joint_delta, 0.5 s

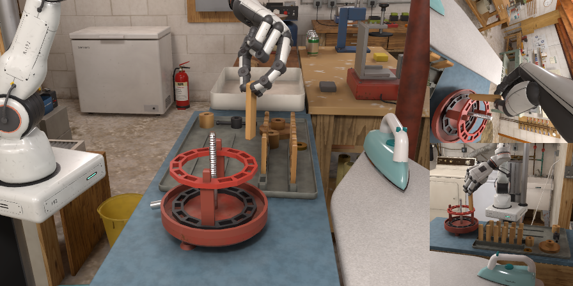R joints -22 19 76 -76 88 7, 686 50 302, -13 -58 -80, 97 -23 1, 7, tips 21 51 177, 34 78 178, 8 80 178, -14 61 80, -31 59 72. Torso joints 510. Base. Camera 941 -816 538, -34 86 -38, 93 36 -2

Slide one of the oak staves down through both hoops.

R576583378409683477493t501511497i499494498m500495498r500500500l501500500 B500500500
